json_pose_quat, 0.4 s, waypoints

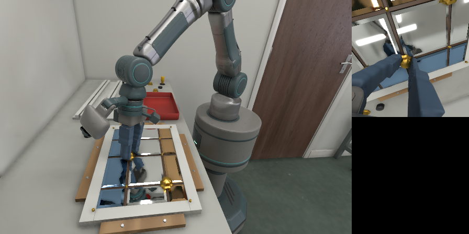R 495 365 32, 11 16 -98, 51 84 20, 22. Base. Camera 440 808 405, -17 -86 -48, -99 15 8
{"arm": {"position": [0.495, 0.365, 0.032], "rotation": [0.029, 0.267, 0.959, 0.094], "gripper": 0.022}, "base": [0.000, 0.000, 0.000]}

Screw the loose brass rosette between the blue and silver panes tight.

{"arm": {"position": [0.495, 0.365, 0.031], "rotation": [0.038, 0.349, 0.931, 0.097], "gripper": 0.001}}
